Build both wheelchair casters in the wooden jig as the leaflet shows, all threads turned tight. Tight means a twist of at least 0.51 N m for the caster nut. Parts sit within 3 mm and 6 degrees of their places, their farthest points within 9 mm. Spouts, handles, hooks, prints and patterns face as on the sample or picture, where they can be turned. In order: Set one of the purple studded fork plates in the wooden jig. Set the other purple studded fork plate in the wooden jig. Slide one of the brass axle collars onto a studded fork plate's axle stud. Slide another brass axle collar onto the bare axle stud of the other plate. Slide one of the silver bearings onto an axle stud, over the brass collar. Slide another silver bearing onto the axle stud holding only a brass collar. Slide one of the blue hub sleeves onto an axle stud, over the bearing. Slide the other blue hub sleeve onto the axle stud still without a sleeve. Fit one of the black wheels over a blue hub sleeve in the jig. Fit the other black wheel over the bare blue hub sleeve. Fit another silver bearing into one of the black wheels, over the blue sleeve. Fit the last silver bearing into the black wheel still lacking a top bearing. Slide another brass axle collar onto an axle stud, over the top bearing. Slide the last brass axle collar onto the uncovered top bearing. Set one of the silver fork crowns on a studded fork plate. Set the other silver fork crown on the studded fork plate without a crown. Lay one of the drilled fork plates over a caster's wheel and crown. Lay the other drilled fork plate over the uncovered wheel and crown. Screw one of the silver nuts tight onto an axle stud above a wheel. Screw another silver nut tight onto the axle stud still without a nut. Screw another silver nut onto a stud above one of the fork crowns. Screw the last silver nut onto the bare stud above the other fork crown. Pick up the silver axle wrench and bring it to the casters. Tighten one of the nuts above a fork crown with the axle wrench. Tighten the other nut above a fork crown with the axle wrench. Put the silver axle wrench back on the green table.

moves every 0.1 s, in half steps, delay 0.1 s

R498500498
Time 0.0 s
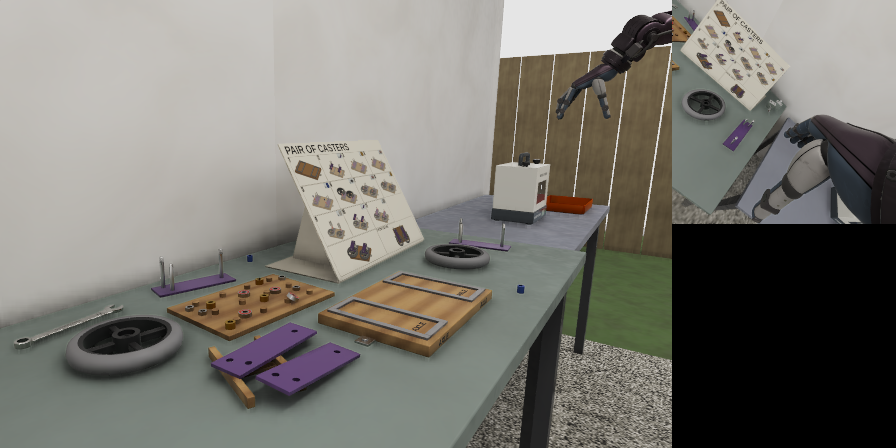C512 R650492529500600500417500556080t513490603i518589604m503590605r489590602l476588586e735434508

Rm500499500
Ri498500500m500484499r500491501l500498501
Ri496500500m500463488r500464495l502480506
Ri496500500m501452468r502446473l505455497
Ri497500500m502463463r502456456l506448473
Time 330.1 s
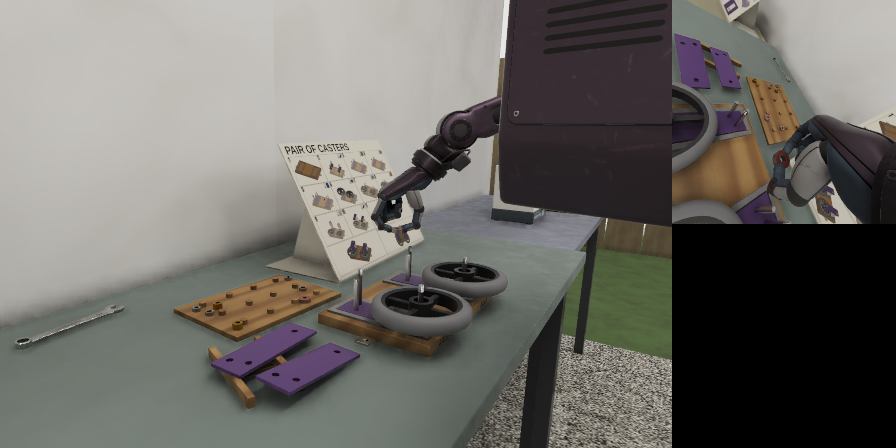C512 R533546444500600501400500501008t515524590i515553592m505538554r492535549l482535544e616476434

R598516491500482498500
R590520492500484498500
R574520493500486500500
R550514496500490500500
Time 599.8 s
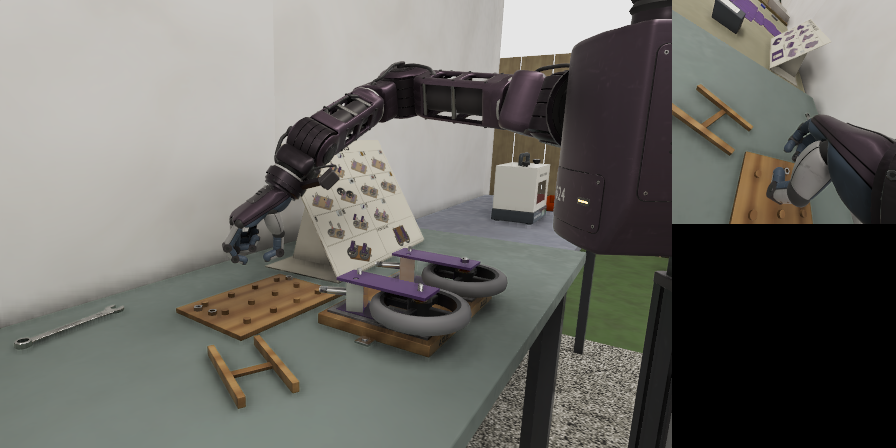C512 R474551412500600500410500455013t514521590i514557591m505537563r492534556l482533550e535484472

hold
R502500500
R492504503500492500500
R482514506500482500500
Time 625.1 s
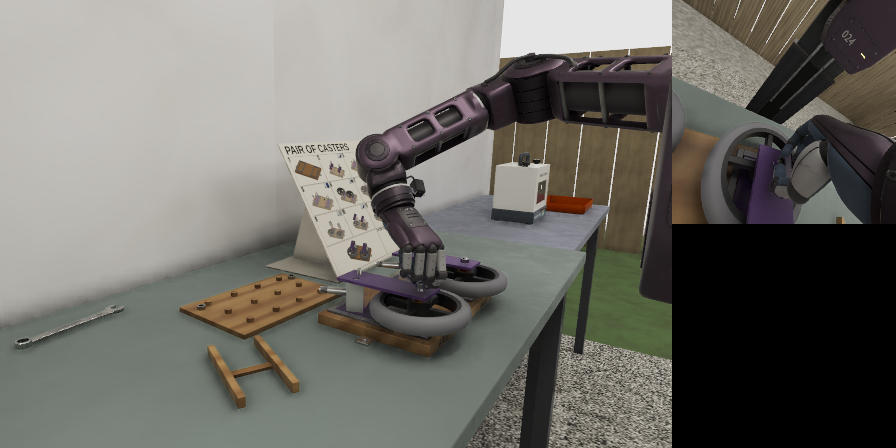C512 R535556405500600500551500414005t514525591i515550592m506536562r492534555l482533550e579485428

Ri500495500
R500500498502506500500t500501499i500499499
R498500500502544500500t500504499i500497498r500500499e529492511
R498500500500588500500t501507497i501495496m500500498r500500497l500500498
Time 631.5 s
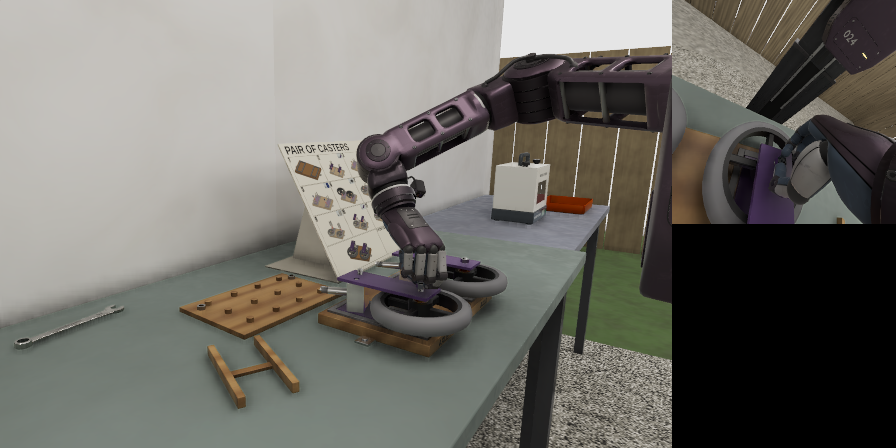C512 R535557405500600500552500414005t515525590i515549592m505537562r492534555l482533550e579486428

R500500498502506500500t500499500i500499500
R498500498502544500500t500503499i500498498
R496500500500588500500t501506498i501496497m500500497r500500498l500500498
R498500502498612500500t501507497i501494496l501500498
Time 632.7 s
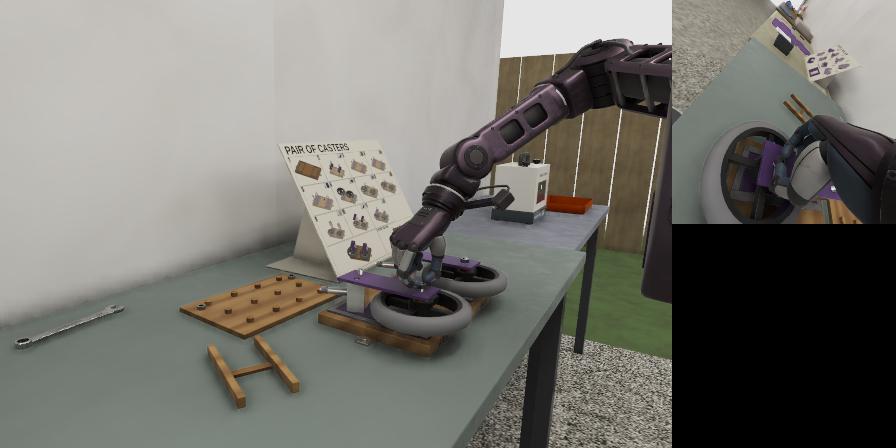C512 R534557406500600501414501449003t515526590i515548592m505537555r492534550l482534545e608479434

R502500496498548500500m500501498r500501498l500501498e520520504
R502500496500552500500
R500500498500558500500
R500500500500568500500
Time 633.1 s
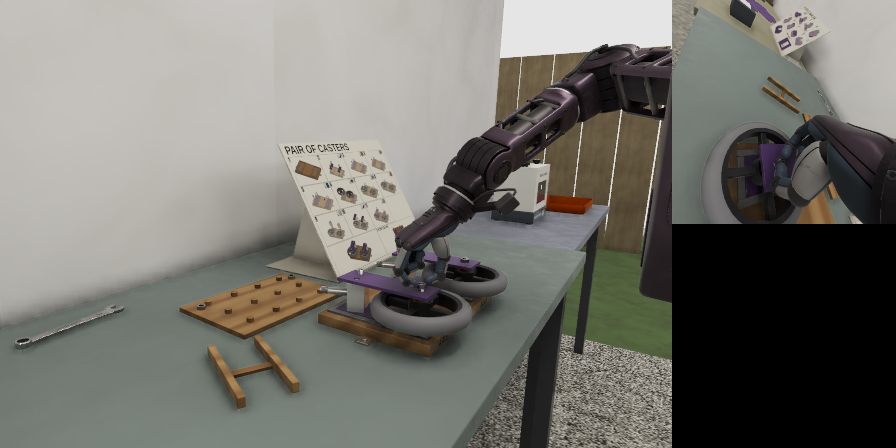C512 R534557406500600500402500482004t514526590i515548592m505538553r492534548l482534543e611481435

R502500500500578500500r499501499l500501500
R502500500502592500500e472544503
R502500498502604500500e434522498
R502500498500608500500e401484489
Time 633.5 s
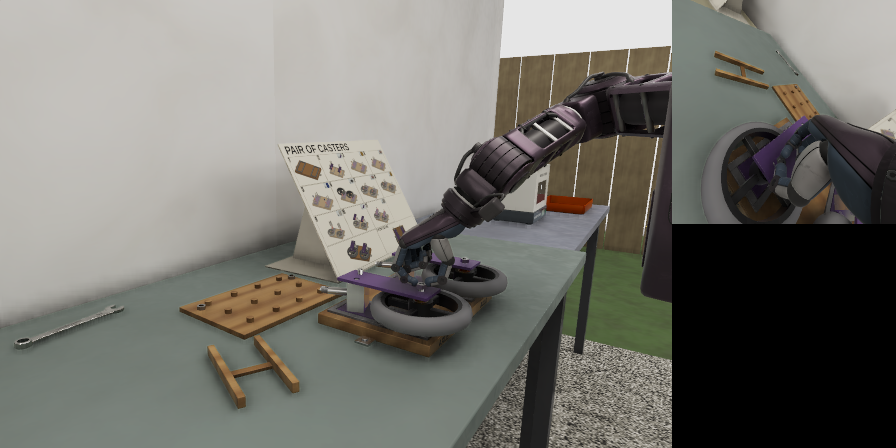C512 R535557407500600500408500539004t514527590i515548592m505538553r491535547l482535543e610491436

R500502496500606500500e367426470
R502500498502574500500e390420464
R502500500504534500500
R500500500
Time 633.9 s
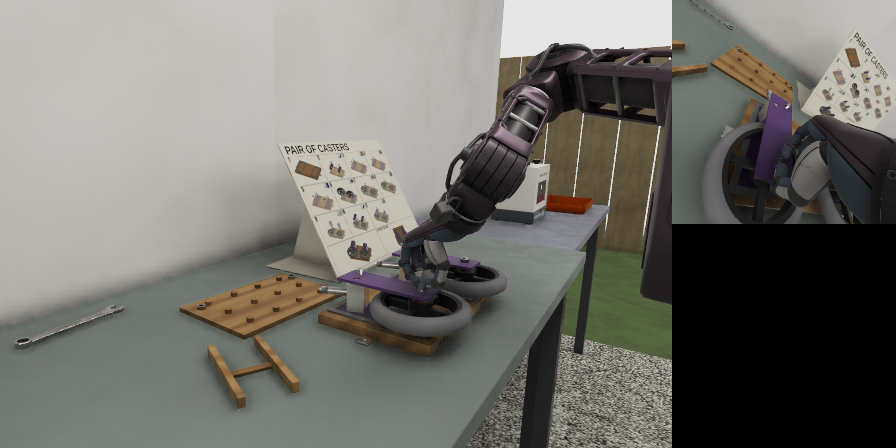C512 R535557407499600500446500584004t514527590i515548592m505538553r491535547l482535543e589481431

hold
Rt501503499i501495497r500501499
R500500498t501502499i501497498r500501500e494490497
R500498498t500501500i500499500r500499500e491486493
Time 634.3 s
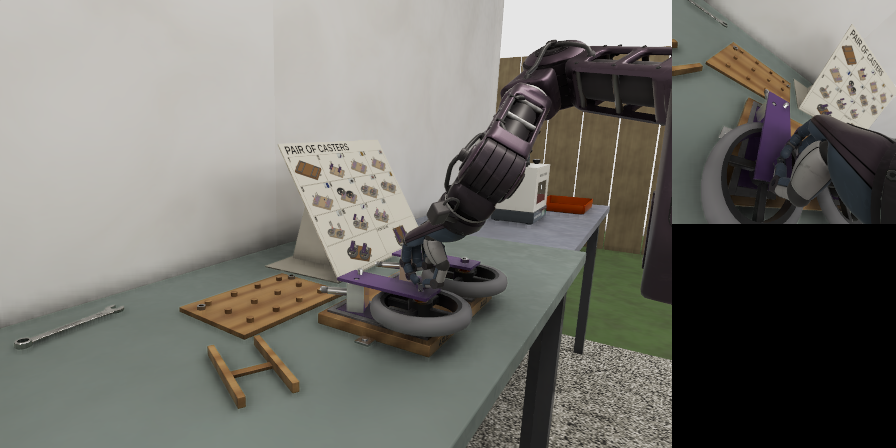C512 R535557407499600500448499585004t514526590i515548592m505538553r491536547l482535543e588480431

Rt500498500i500502500r500499500e493488495
Rt499496500i499504500
R500498498500484500500t499494501i499508500m500500501r500500501l500499501
R498500498500442498500t500498501m500499505r500499503l500500502
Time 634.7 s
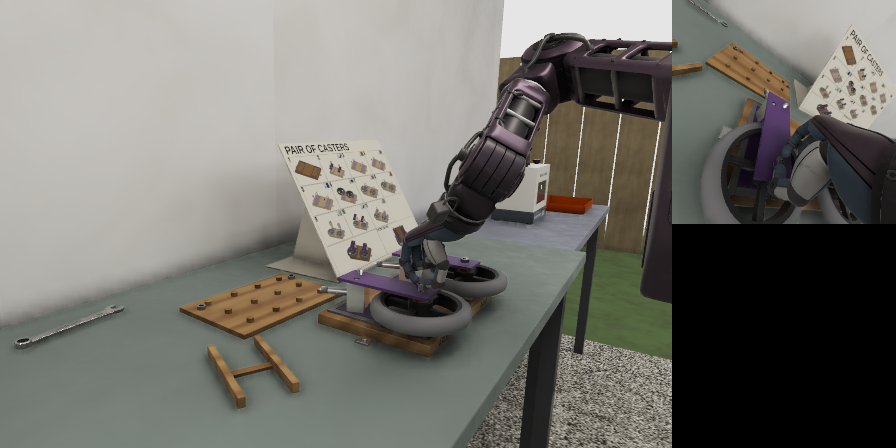C512 R535557407499600500447499585007t514524590i515550592m505538553r491535547l482535543e587478430

R498500498500404498500m500498506l500499503e588502522
R498500498500388500500m500499506r500499506l501498505e613528526
R498498498500392502500m500500505e606536521
R498498498500404502500l500500502e573520509
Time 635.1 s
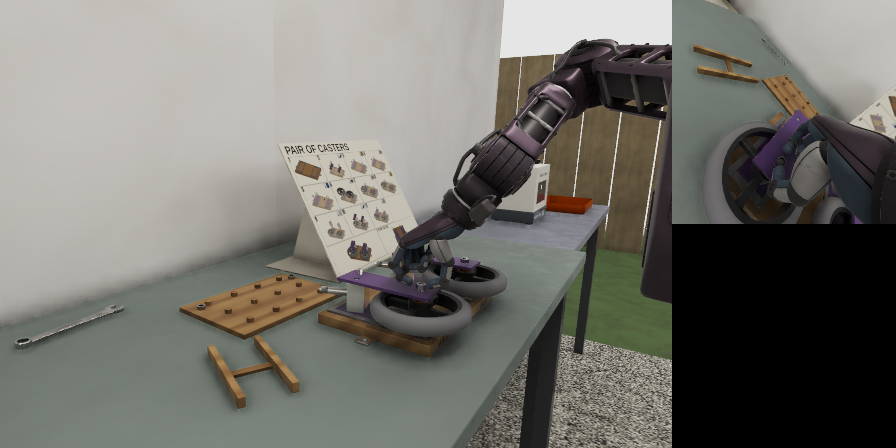C512 R535557407501600500407501536011t514523591i514556592m505536559r491534552l482534547e602479434

R496498496500416500500r500500502l500500501e534500501
R496500496500430500500m500500501l500500501e508484497
R496498498500440502500l501499502e491476495
R498498498500448502500l500500501e492480497
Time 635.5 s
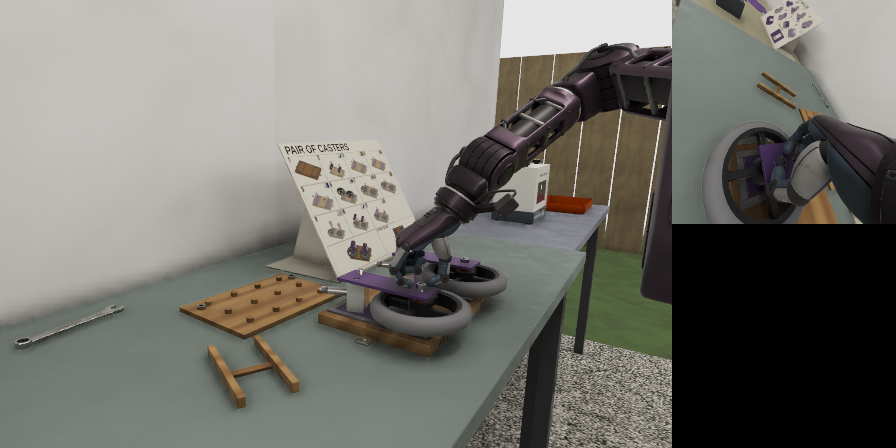C512 R535557406501600500402501480011t514523591i514556592m505536562r492533555l482533549e610481435

R498500498500450500500l500500501e498508502
R498500498500450500500e509540507
R500500496500444500500
R501500494500434500500
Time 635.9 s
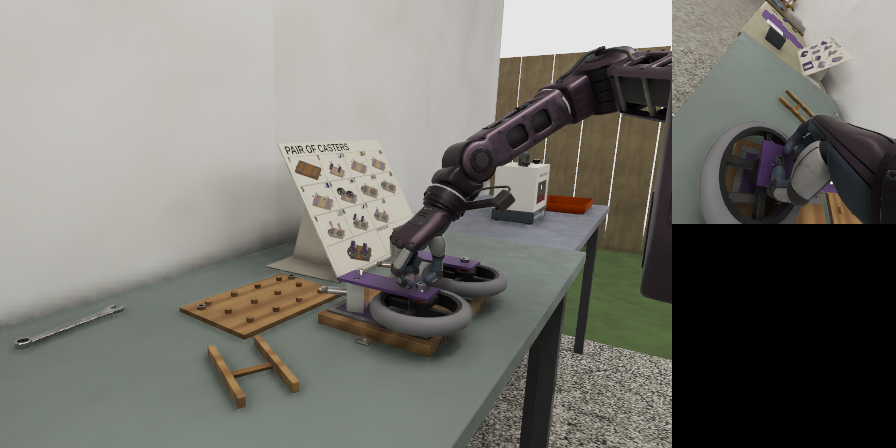C512 R534557407500600500415500447011t514523591i514556592m505536562r492533555l482533550e609482435

R499500494500424500500
R499500494500408500500
R499500494500394500500e431530494
R501500494500386500500e415510488
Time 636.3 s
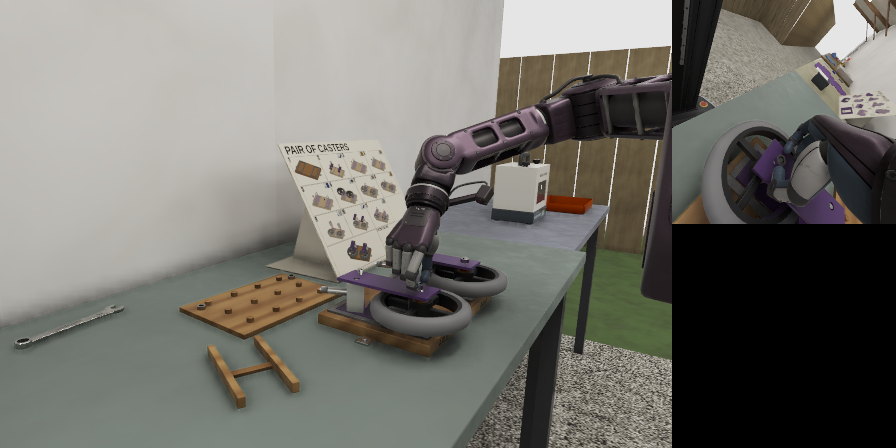C512 R534557406500600500458500409011t514523591i514556592m505536562r492533555l482533550e605492435

R501500494502382500500
R501500494502382500500
R502500496502402500500
R502498498502444498500e433434470
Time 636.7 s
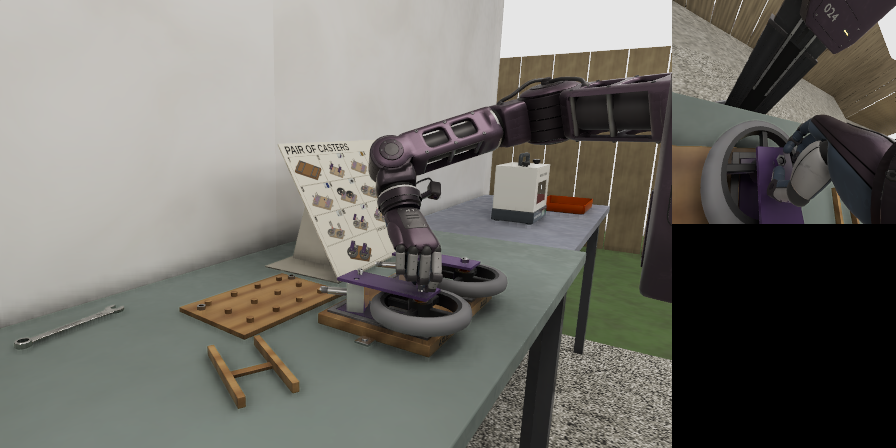C512 R534557405499600499538500407011t514523591i514556592m505536562r492533555l482533550e587494432

R502498500502480498500
hold
hold
hold
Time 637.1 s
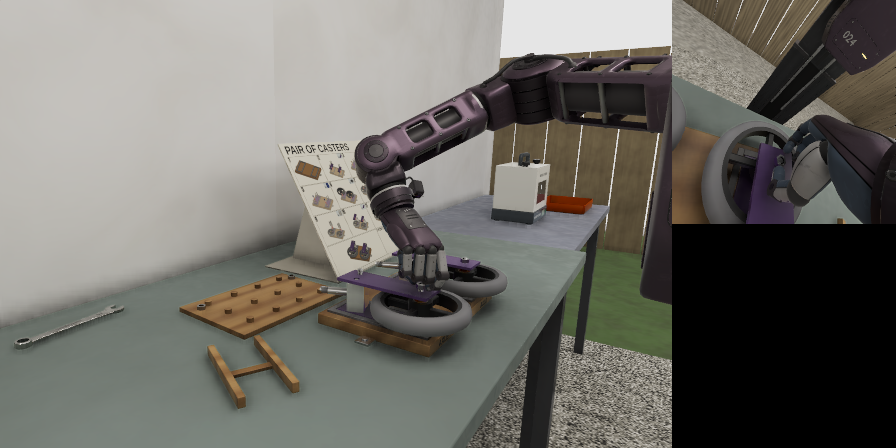C512 R535557405500600500552500415011t514523591i514556592m505536562r492533555l482533550e579486428

hold
R502498496t500505500i501495500
R502496496
R502498496i500495500
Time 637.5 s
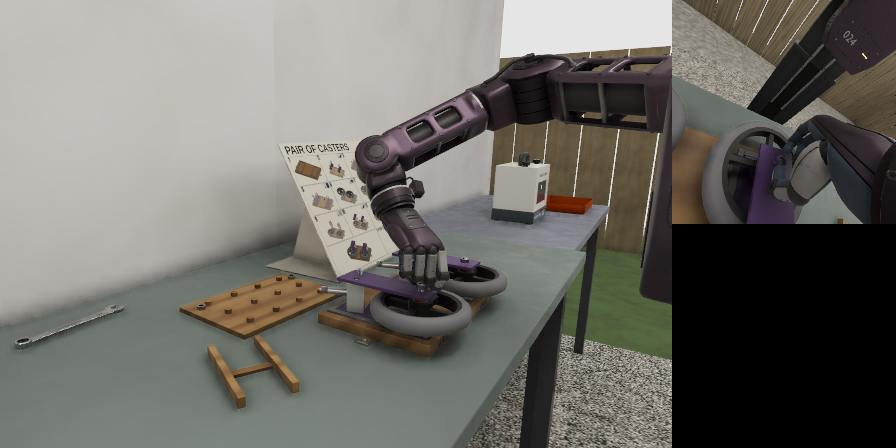C512 R535557405500600500552500415008t514525591i515554592m505536562r492533555l482533550e579486428

Ri500494500
R500502496t500497500i500495500
Ri501494500
Rt500499499i500499499
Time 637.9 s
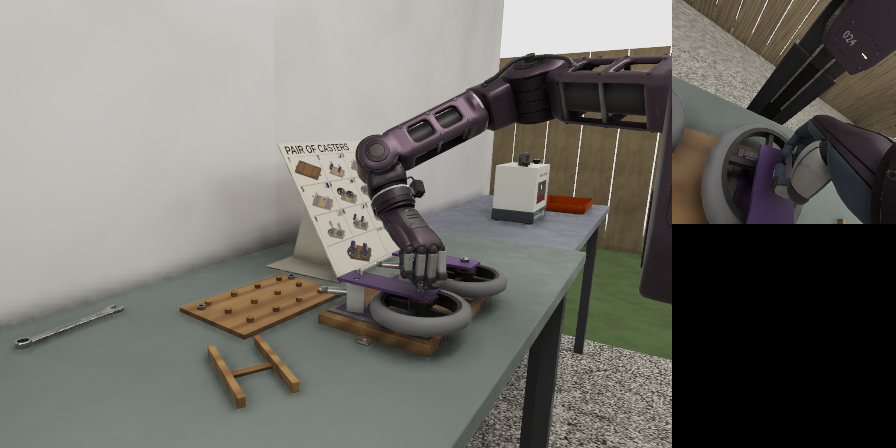C512 R535557405500600500552500415004t514525591i515548592m505536562r492533555l482533550e579486428

R500500498502508502500t501503499i501497498l501500499
R498500498502546502500t501506498i501495497m500500498r500500498l501500498
R498500500500588500500t501506498i501495497m500500497
R498500500498612500500t500507497i501493496r500500497l500500498
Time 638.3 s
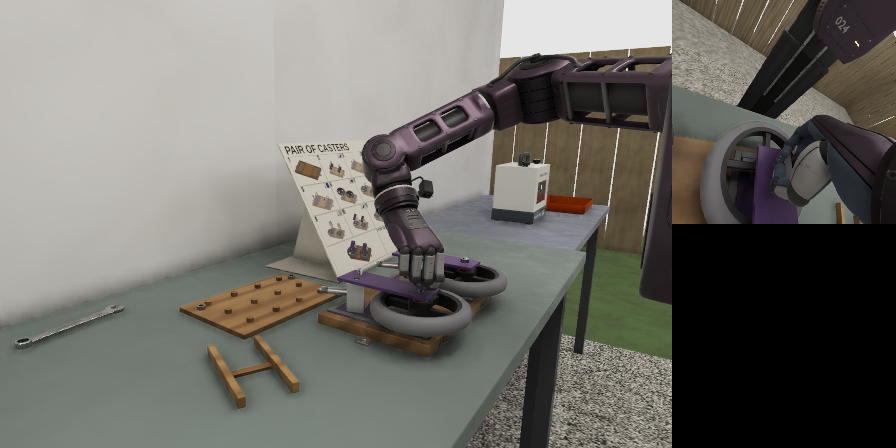C512 R535557405500600501533501406003t515526590i516547592m505536561r492533554l482533549e582486429

R498500502500614500500i501492496m500500497l500500498e595504526
R500500502500614502500m500500497r500500498
R500500500500610502500r500500498l501500498
R500498500498596502500e552466501
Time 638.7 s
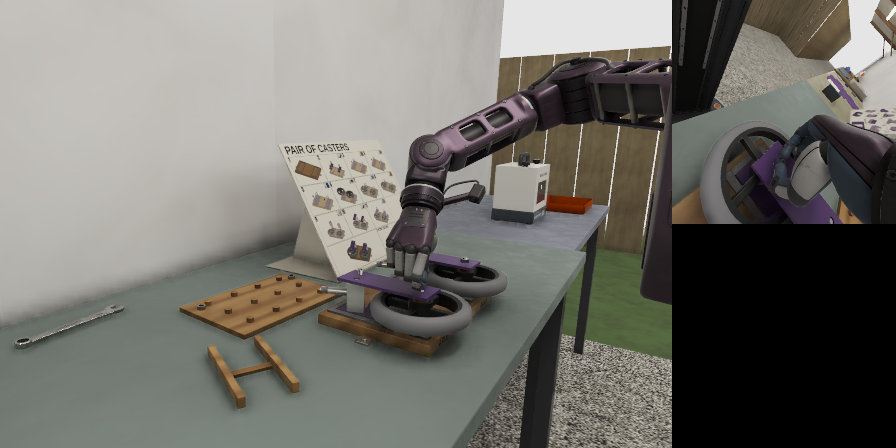C512 R534557406500600501446501416003t514526590i515547592m505536557r492533551l482533547e603484435

R500500500498582500500m500500497r500500498l500500498e532460497
R500500500500568500500e511454493
R500500500500558500500e495446488
R502500498500548500500t501506498m500501498r500501498l500501498e493462491
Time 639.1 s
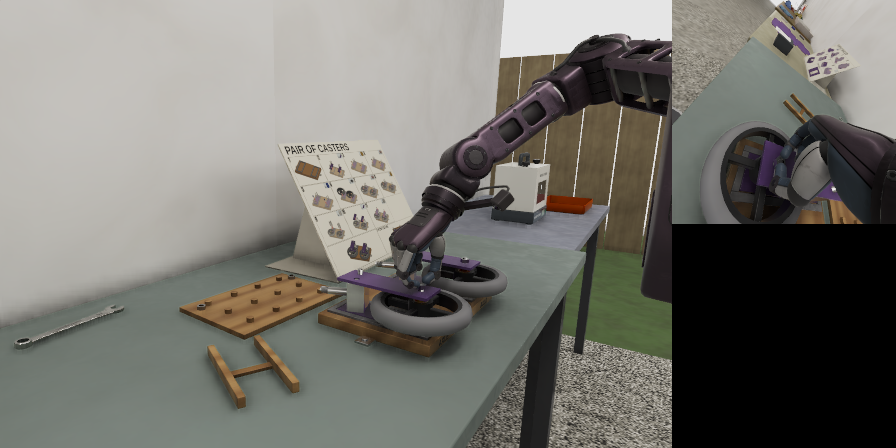C512 R534557406500600501414500449003t514526590i515547592m505536554r492533550l482533545e606478434

R501500494498540500500e514508503
R501500494498544500500
R502500498500552500500
R502500500502562500500
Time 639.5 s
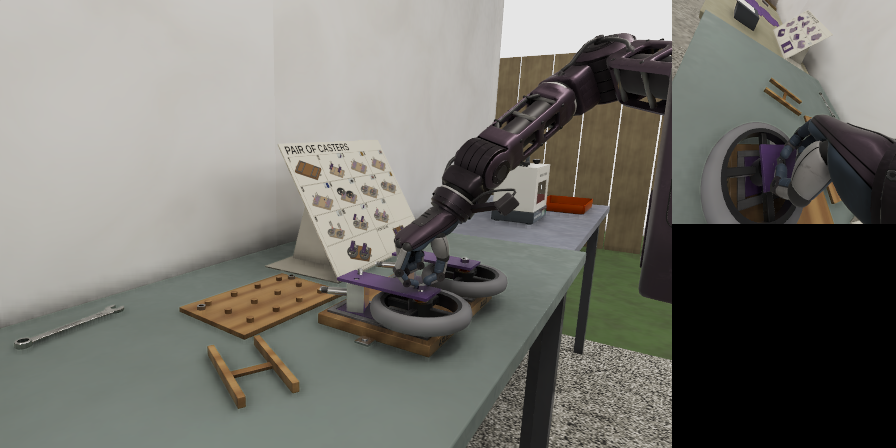C512 R534557406500600500402500478003t513526590i515547592m505537553r492534548l482534543e609477434

R502500500502572500500r500501499l500501499
R504500500500588500500
R504502498500602500500e454538502
R504502498500608500500e413506492
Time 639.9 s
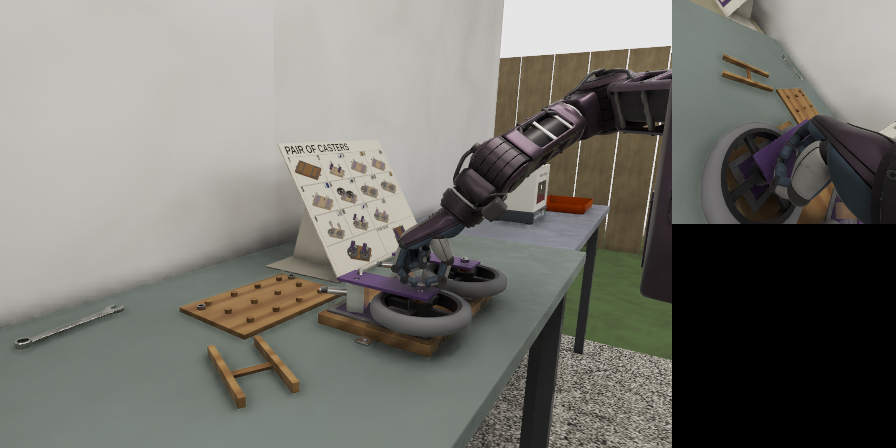C512 R535557407500600500406500533003t514527590i515547593m505537553r492535547l482535542e611490436

R501502494500608500500r499501500e375448477
R502500496502588500500e376418463
R502500496504550500500e421436471
R502500498
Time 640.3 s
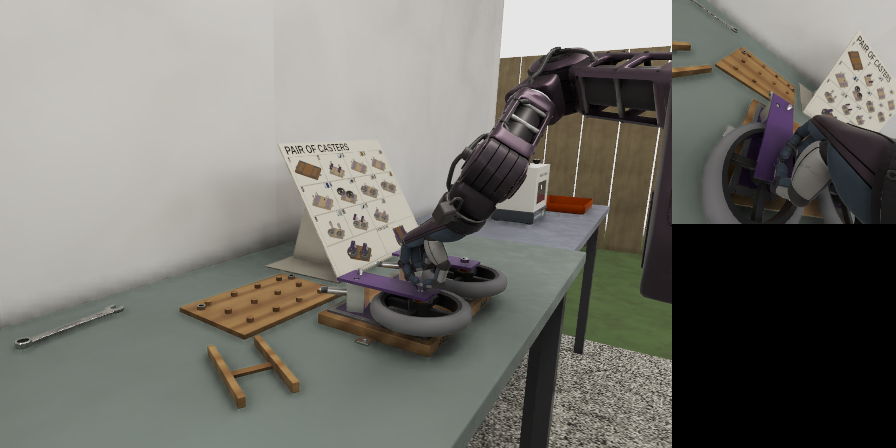C512 R535557407499600500445500584003t513527590i515548593m505537553r491536547l482535542e590483432

R502500498500504498500
hold
hold
Rt501505499i501493496e496494496
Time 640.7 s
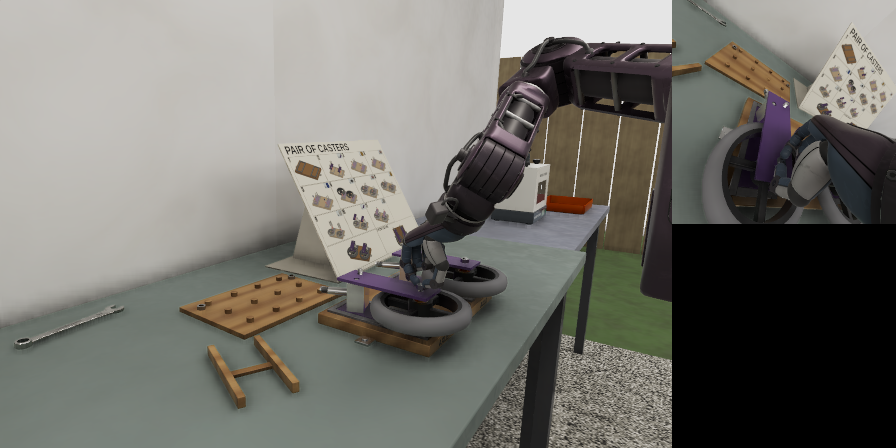C512 R535557407499600500448500586003t514527590i515547593m505537553r491536547l482535542e587479430

R500498496t501502499i501497498
Rt500499500i500501500
R500498498502492500500t500497500i500503500e502492498
R500498498502454500500t499494501i499505500e535484507
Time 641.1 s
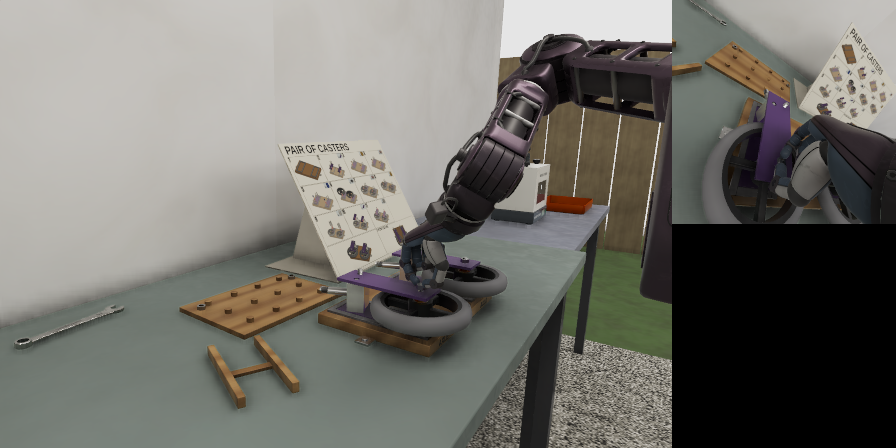C512 R535557406500600500448500585004t514526590i515548593m505537553r491536547l482535542e586478430

R498500498500412500500t500496500i499509499m500499504r500498502l500499501e580494521
R498500498500392498500t500499500i499506499m500500505r500499505l501498504e613522532
R500500498500390500500t501501500m500500506r500498505l500499503e611538524
R498500500500400502500m500500505r500500503l501499505e588534514
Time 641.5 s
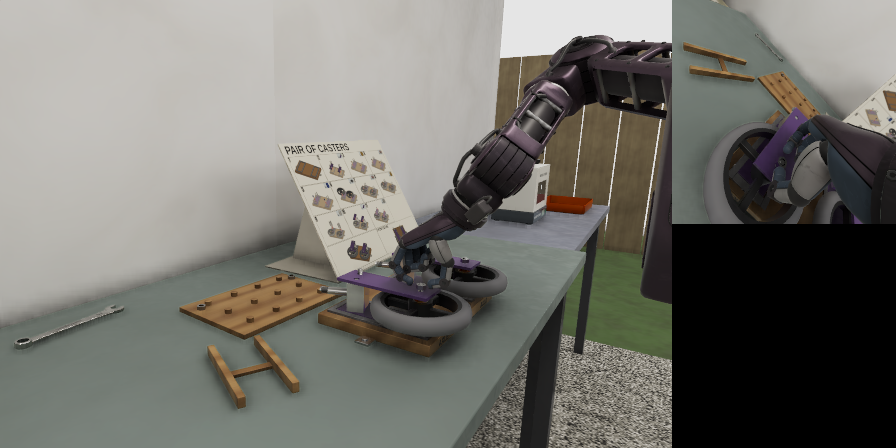C512 R535557406501600500409501541011t514523590i514556592m505537557r491534550l482534545e599478433

R496498498500414502500m500500504r500500502e553518505
R496498496500428500500m500500503l501499503e520498500
R498500496500438500500r500500502e502482498
R498498498500444500500l500500502e492482497
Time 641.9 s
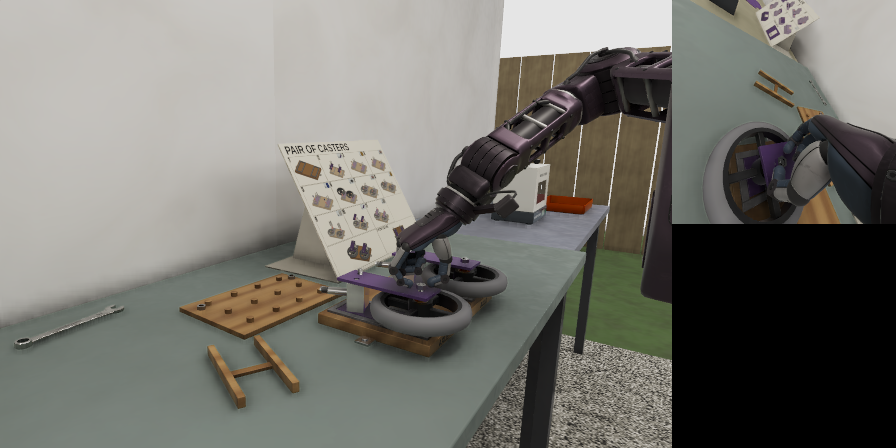C512 R535557406501600500401501483011t514523591i514556592m505537561r491534553l482533549e611482435

R498500500500450502500r500500502e498500500
R498500498500450500500e500524504
R500500496500448500500
R499500494500438500500
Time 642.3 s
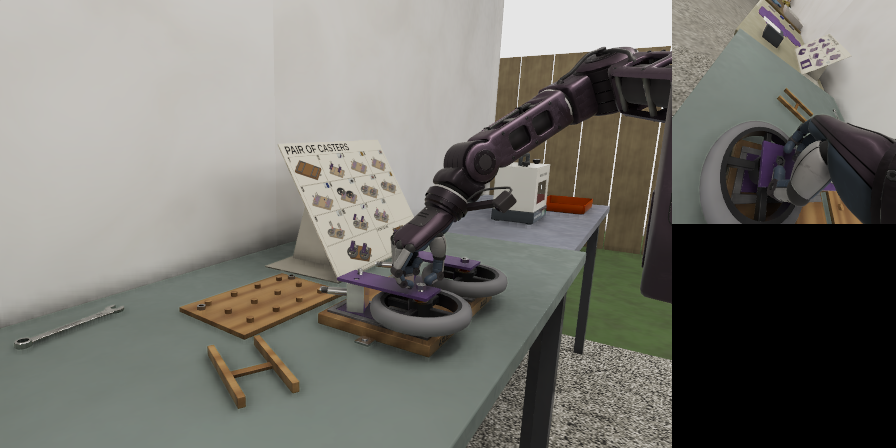C512 R534557406500600500414500449011t514523591i514556592m505537562r491534555l482533550e610482435

R499500494500428500500
R499500494500412500500
R499500494500398500500e440534497
R501500494500388500500e419514491
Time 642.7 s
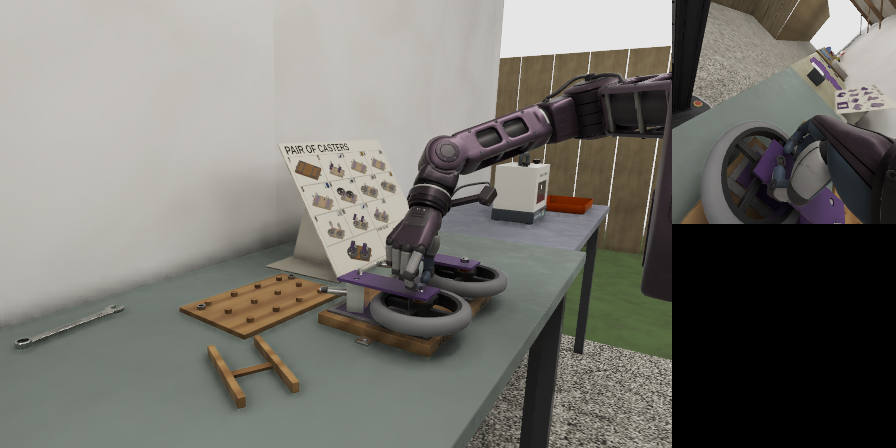C512 R534557406500600500453500412011t514523591i514556592m505537562r491534555l482533550e606492436

R501498494502384500500
R501500494502384500500
R502500496502390500500
R502500498502428498500e421430467
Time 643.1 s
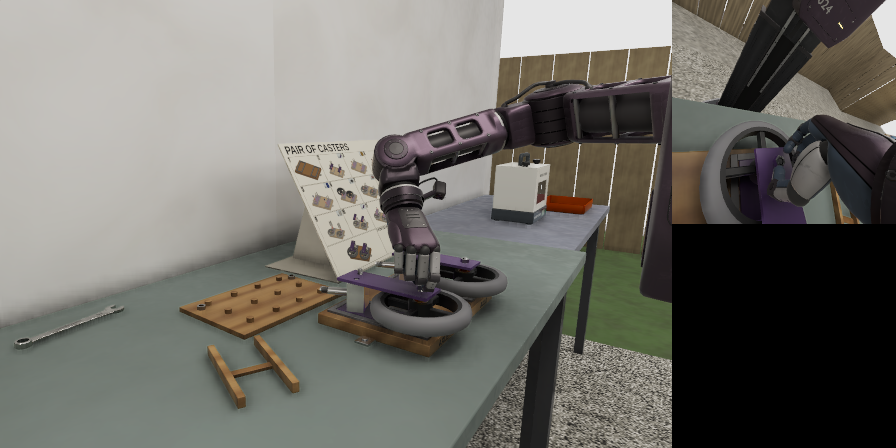C512 R534557405499600500532500405011t514523591i514556592m505537562r491534555l482533550e589495432

hold
R502500500502496500500
hold
hold
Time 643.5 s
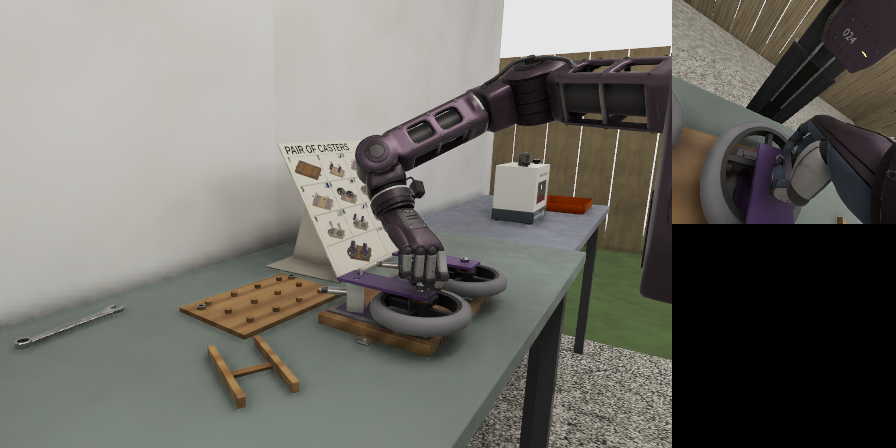C512 R535557405500600500551500414011t514523591i514556592m505537562r491534555l482533550e579486428

R500498496500500500500
Rt500505500i501495500
hold
R502498498i501495500
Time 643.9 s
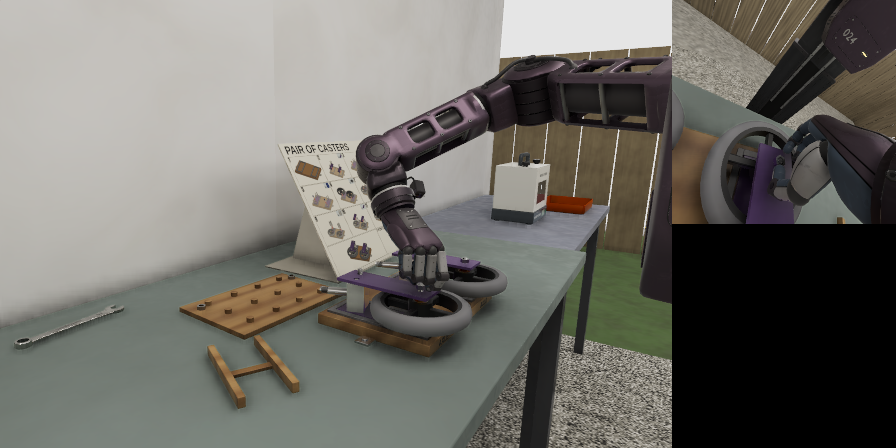C512 R535557405500600500551500414008t514525591i515554592m505537562r491534555l482533550e579486428

Rt500497500i500495500e498492498
R502500496i500495500
Ri500495500
R500500496i501495500
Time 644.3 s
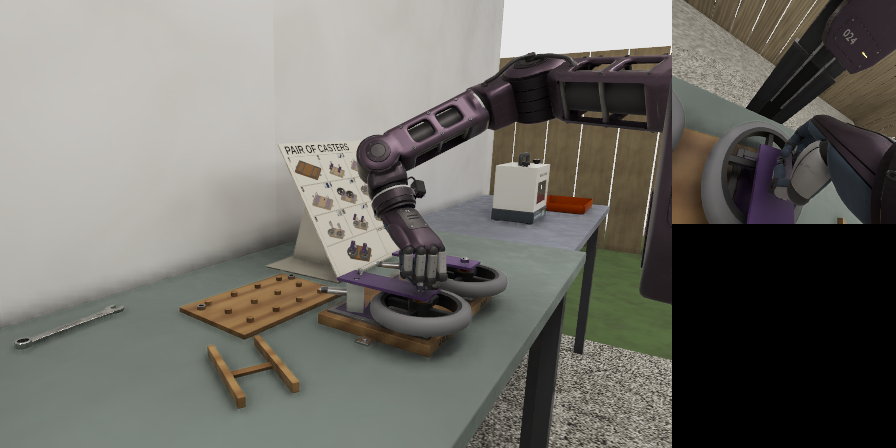C512 R535557405500600500552500414006t514524591i515548592m505537562r491534555l482533550e579485428

Ri500499500
R498500498500508500500t500503499i500498498l500500499
R498500500500546500500t501506498i501495497m500500498r500500498l500500498e527494512
R498500500500588500500t501507497i502494496m500500497l501500498
R498500500500612500500r500500498l501501498e591508532
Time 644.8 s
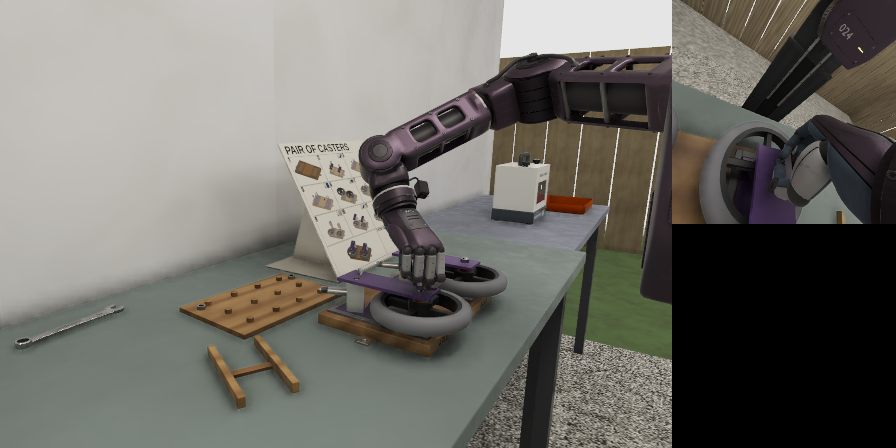C512 R535557405500600500541500409004t514525590i515547592m505537562r491534555l482533549e581485429

R498500502500616500500t501507498i501492496m500500497r500500498l501501498e599518529
R500500502500614500500m500500497r500500498
R500500500500610502500r500500498l500500498
R500500500498596502500m500500497r500500498l500500498e556472503
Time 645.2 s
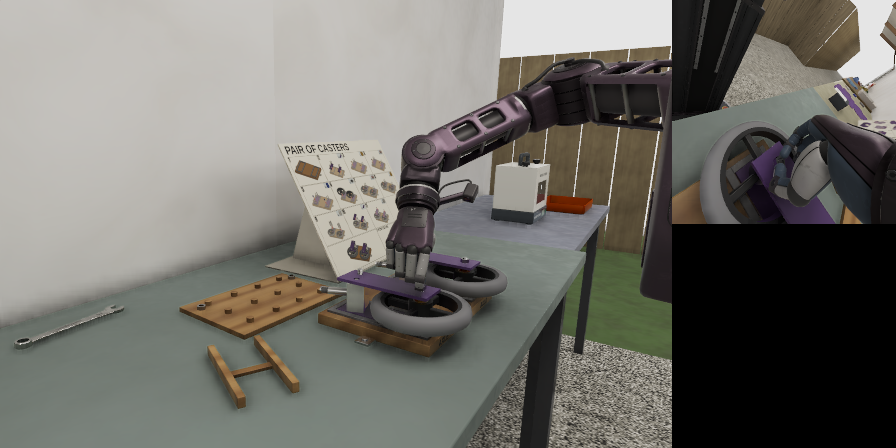C512 R534557405501600501463501407003t514526590i516547592m505537558r491534552l482534547e599486434

R502500500498582500500e536474499
R502500500500568500500m500500498r500500498l500500498e520470496
R502500498500558500500m500500498r500501498e505466493
R502500498498550500500e508484497
